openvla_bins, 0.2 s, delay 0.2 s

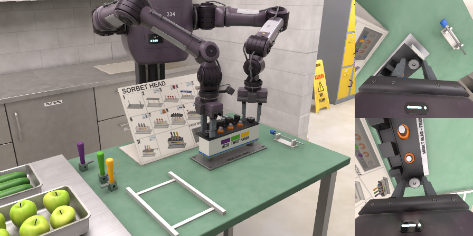R 111 49 1220, 1 94 35, 48 30 -82, 44. L 291 0 1335, 2 94 35, 96 8 -25, 44. Base. Camera 604, -2 -93 -36

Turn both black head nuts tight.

128 128 128 128 131 129 41 128 128 128 128 131 129 41 128 128 128
